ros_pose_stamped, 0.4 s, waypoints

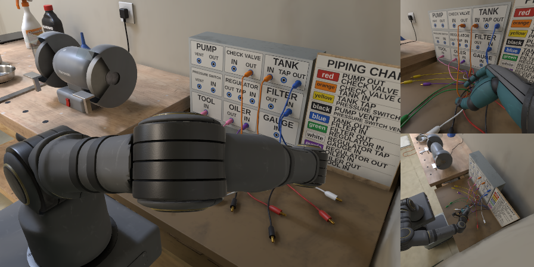R 443 -138 109, -2 71 -71, 99 12 9, 17, tips 12 19 104, 13 60 105, 6 37 62. Base. Camera -118 -407 550, 69 51 -51, 59 -81 -1
pose: {position: {x: 0.4435, y: -0.1381, z: 0.1091}, orientation: {x: -0.598, y: -0.704, z: -0.285, w: 0.256}}
gripper: {position: 0.0168}
thumb: {thumb_x: 0.0123, thumb_y: 0.0188, thumb_z: 0.1041}
index: {index_x: 0.0132, index_y: 0.0597, index_z: 0.1047}
middle: {middle_x: 0.0057, middle_y: 0.0368, middle_z: 0.0621}
base: {forward: 0.0000, left: 0.0000, turn_left: 0.000}

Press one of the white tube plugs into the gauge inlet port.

pose: {position: {x: 0.4304, y: -0.1427, z: 0.0920}, orientation: {x: -0.375, y: -0.843, z: -0.202, w: 0.329}}
gripper: {position: 0.0167}
thumb: {thumb_x: 0.0123, thumb_y: 0.0184, thumb_z: 0.1044}
middle: {middle_x: 0.0057, middle_y: 0.0368, middle_z: 0.0622}
